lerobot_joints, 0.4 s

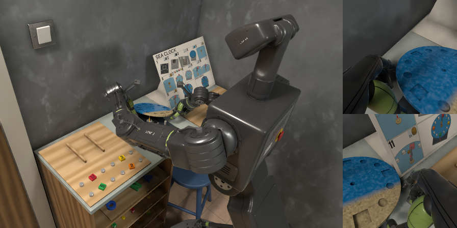R joints 9 37 -27 122 11 -86 113, 450 -215 25, 34 48 -81, 49 -83 -28, 43, tips 15 7 118, 15 86 119, 6 44 75, -10 40 67, -22 39 60. L joints 64 -3 -58 36 74 -59 3, 589 -86 36, -38 -30 -88, -82 54 18, 62, tips 15 6 124, 15 -100 125, 6 -44 74, -10 -41 66, -22 -39 59. Torso joints 444. Base. Camera -164 679 864, 45 -65 -61, -77 -63 9
{"right_j1.pos": 9.2, "right_j2.pos": 37.2, "right_j3.pos": -27.5, "right_j4.pos": 122.4, "right_j5.pos": 11.4, "right_j6.pos": -85.6, "right_j7.pos": 112.7, "right_grip.pos": 44, "right_thumb_x.pos": 15.3, "right_thumb_y.pos": 7.2, "right_thumb_z.pos": 118.1, "right_index_x.pos": 15.1, "right_index_y.pos": 86.2, "right_index_z.pos": 119.2, "right_middle_x.pos": 6.3, "right_middle_y.pos": 43.6, "right_middle_z.pos": 74.5, "right_ring_x.pos": -10.2, "right_ring_y.pos": 40.0, "right_ring_z.pos": 66.5, "right_little_x.pos": -21.7, "right_little_y.pos": 38.9, "right_little_z.pos": 60.0, "left_j1.pos": 63.6, "left_j2.pos": -2.8, "left_j3.pos": -57.6, "left_j4.pos": 36.5, "left_j5.pos": 73.7, "left_j6.pos": -59.1, "left_j7.pos": 2.9, "left_grip.pos": 65, "left_thumb_x.pos": 15.3, "left_thumb_y.pos": 5.7, "left_thumb_z.pos": 124.4, "left_index_x.pos": 15.1, "left_index_y.pos": -99.9, "left_index_z.pos": 125.3, "left_middle_x.pos": 6.5, "left_middle_y.pos": -43.6, "left_middle_z.pos": 74.2, "left_ring_x.pos": -10.0, "left_ring_y.pos": -40.6, "left_ring_z.pos": 65.6, "left_little_x.pos": -21.7, "left_little_y.pos": -39.4, "left_little_z.pos": 59.0, "t1.pos": 443.9, "forward.pos": 0.0, "left.pos": 0.0, "turn_left.pos": 0.0}

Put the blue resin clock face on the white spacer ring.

{"right_j1.pos": 10.9, "right_j2.pos": 35.2, "right_j3.pos": -28.0, "right_j4.pos": 121.0, "right_j5.pos": 11.6, "right_j6.pos": -87.7, "right_j7.pos": 113.4, "right_grip.pos": 45, "right_thumb_x.pos": 15.2, "right_thumb_y.pos": 6.9, "right_thumb_z.pos": 117.7, "right_index_x.pos": 14.9, "right_index_y.pos": 86.6, "right_index_z.pos": 119.0, "right_middle_x.pos": 5.6, "right_middle_y.pos": 43.6, "right_middle_z.pos": 74.1, "right_ring_x.pos": -10.2, "right_ring_y.pos": 40.0, "right_ring_z.pos": 66.8, "right_little_x.pos": -21.4, "right_little_y.pos": 38.9, "right_little_z.pos": 60.1, "left_j1.pos": 63.6, "left_j2.pos": -1.3, "left_j3.pos": -62.2, "left_j4.pos": 40.0, "left_j5.pos": 75.5, "left_j6.pos": -56.9, "left_j7.pos": 6.7, "left_grip.pos": 65, "left_thumb_x.pos": 14.7, "left_thumb_y.pos": 6.4, "left_thumb_z.pos": 123.9, "left_index_x.pos": 15.6, "left_index_y.pos": -100.6, "left_index_z.pos": 125.4, "left_middle_x.pos": 6.5, "left_middle_y.pos": -43.6, "left_middle_z.pos": 74.3, "left_ring_x.pos": -10.0, "left_ring_y.pos": -40.6, "left_ring_z.pos": 65.0, "left_little_x.pos": -21.5, "left_little_y.pos": -39.5, "left_little_z.pos": 59.1, "t1.pos": 445.1, "forward.pos": 0.0, "left.pos": -0.2, "turn_left.pos": 0.0}
